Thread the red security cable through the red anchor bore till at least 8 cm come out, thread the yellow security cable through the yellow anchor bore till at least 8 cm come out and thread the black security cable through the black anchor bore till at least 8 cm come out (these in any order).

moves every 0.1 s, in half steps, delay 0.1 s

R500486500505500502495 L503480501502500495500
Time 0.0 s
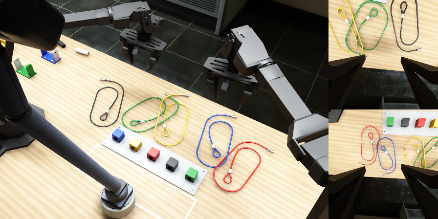C549 R547660400501600498411501546066 L485681457498600499412498547066

R494494511507490501500 L489480500501502493500
R483506527509472501490 L468482496502508490500
R468526548513446501500 L433486491502514488500
R452544570518422501488 L401488488503520488500
R438554589523404503500 L376500483502522488500
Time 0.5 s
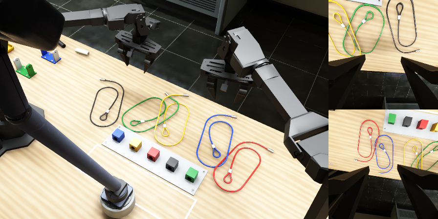C549 R544665405501600502403500525043 L478683455499600499415500553066

R429560604525390502488 L362510476502526488500
R426562612528386503500 L354516473502528488500
R427560614529384501495 L353520471502528488500
R427558614530386500500 L365520475502524488500
R428556613531388496500 L383518480500520489500
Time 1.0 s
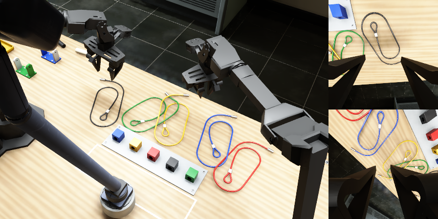C549 R532680425494599514415502448027 L450688450503600499428503569066

R426558612533388490500 L414512487501514491500
R427560614538388486500 L445504493501510493500
R423560611539388484500 L472498497
R421556610540388483500
R428552607539394484500
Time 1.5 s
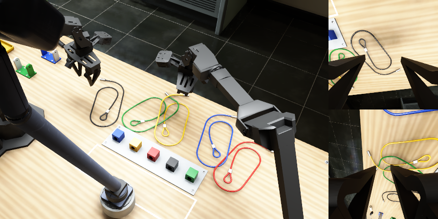C549 R520696447488596526478523405027 L439691448505600498433505574066

R439550602538406486500
R455540584531428491500
R471526560522452495500
R486510539514474498500
R497498523509488501500
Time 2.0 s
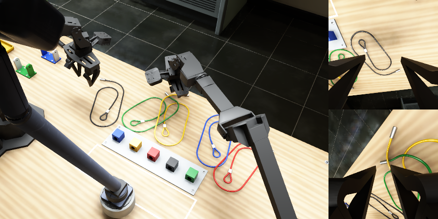C549 R511710460481593533528537411027 L438691447505600498433505574066

R502488514
hold
R503476512
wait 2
R492464506510488498497
R478454500515474494493
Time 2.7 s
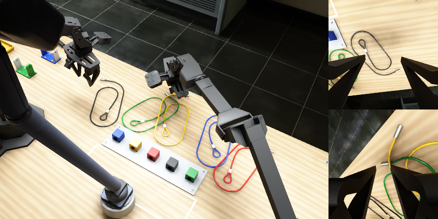C549 R511711461480592533530538412027 L438691447505600498433505574066

R470456495518462490500
R462464492518456490500
R465486489514462492500
R476508490510474493500
R487514495507486497500
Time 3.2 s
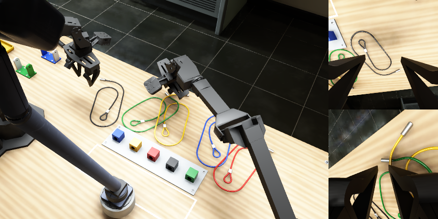C549 R508712459480592533551539423020 L438691447505600498433505574066

R491512499
R490502502
R490498502505498502500
R490494502
hold
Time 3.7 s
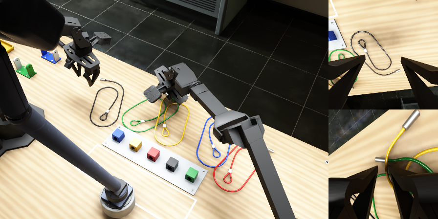C549 R507718458480592534555539426020 L438691447505600498433505574066

hold
hold
R489484500503498503480
hold
hold
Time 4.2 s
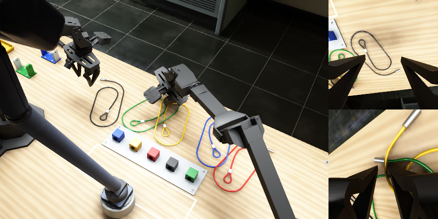C549 R507719458480592534555539426017 L438691447505600498433505574066

hold
hold
hold
hold
hold
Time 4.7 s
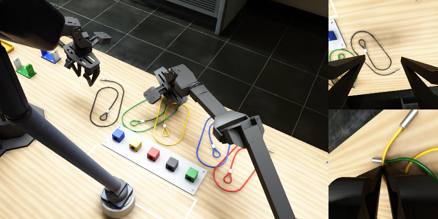C549 R507720458480592533555539426003 L438691447505600498433505574066

R490448507508498503500
R489418511509500505500
R489392509508508508500
R488372507505520513500
R484370498500540520500
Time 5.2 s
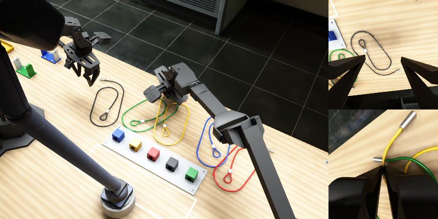C549 R507717458480592533555538425003 L438691447505600498433505574066

R480364489496560526500
R474362480492576532500
R469366474489584535500
R468374470487588536500
R471384469486590534500
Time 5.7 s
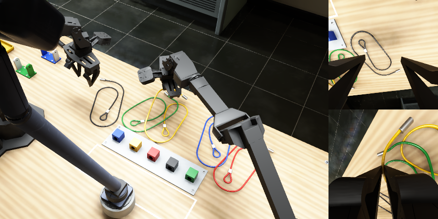C549 R506705455482594530513533406003 L438691447505600498433505574066

R473398468485590532500
R473412468485592530500
R474430465484594529500
R474444463483596527500
R472452460480596526500
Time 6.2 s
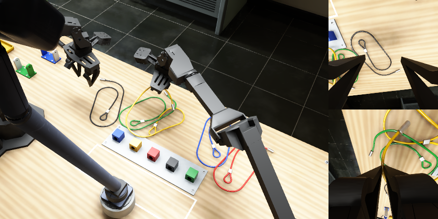C549 R502698448485596525440511421003 L438691447505600498433505574066

R470450456480596526500
R470446454480592526500
R469442452483584522500
R467450447486564517500
R462462440487544510500
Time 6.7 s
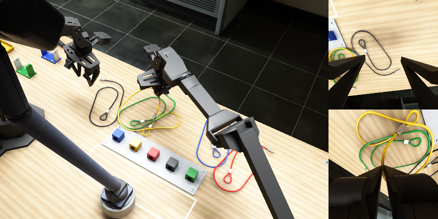C549 R499699441487598518405493470003 L438691447505600498433505574066

R462472440489524505500
R464476446492510501500
R471470462
R479462476
hold
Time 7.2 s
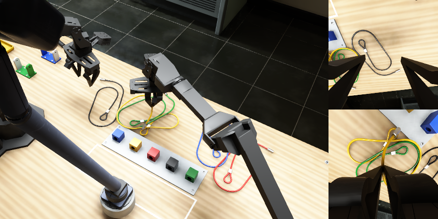C549 R494702431490599509401491491003 L438691447505600498433505574066

R489452494507500506500
hold
hold
hold
hold
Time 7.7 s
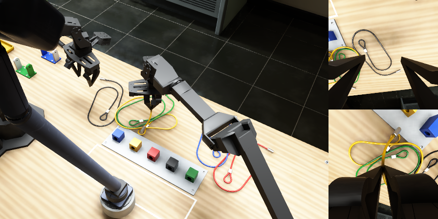C549 R494703430491599507401491491003 L438691447505600498433505574066

hold
R488452498508500508500
R493454503505500511500
R497460508501498517500
R499474509494498527500
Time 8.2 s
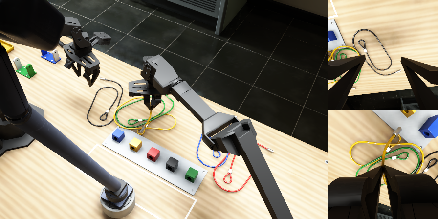C549 R493703429489599506401489491003 L438691447505600498433505574066

R502490510487498531500
R502498510483498536500
R499498507480498539500
R493504503479496542500
R492512501477496542500
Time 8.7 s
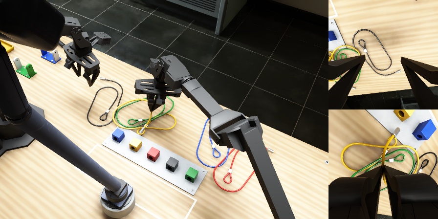C549 R494706430471595495405470491003 L438691447505600498433505574066

R492512501479498542500
R491510499480498539500
R488506497484498533500
R486500493487498525500
R478482490494498518500
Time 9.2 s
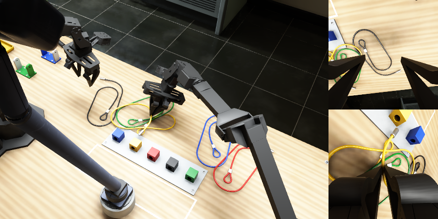C549 R493712430449583479415447496003 L438691447505600498433505574066

R475468487501496513500
R476464489
hold
hold
hold
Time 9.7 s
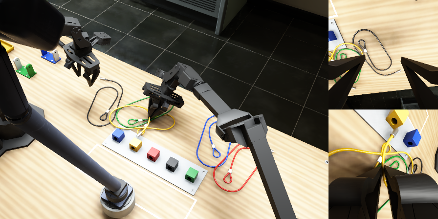C549 R492712428446581477417444497003 L438691447505600498433505574066

hold
hold
R489470500506492508500
R494478502506488508500
R496484502505482511500
R497488503505482511500
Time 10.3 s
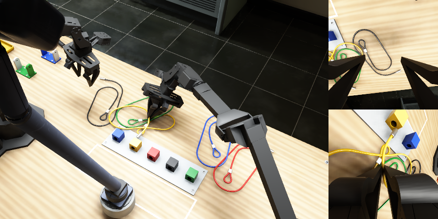C549 R491712428446580475418443494003 L438691447505600498433505574066

R497486503502486510500
R495480504504490509500
hold
hold
hold
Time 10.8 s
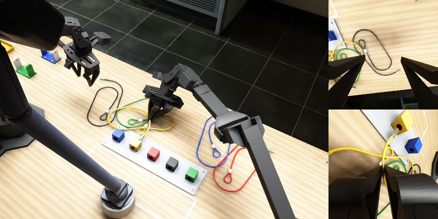C549 R492714427446579470420441488003 L438691447505600498433505574066

R489464500507498506500
R485454495509498507500
R483452490
R479446487
R473444483
R471448482
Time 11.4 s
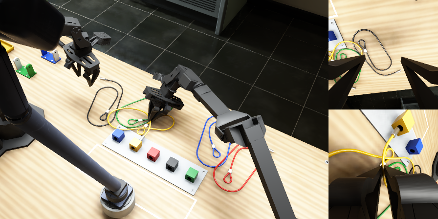C549 R492714426446579471420441488003 L438691447505600498433505574066

R471450482
R474450485
hold
R480450493
hold
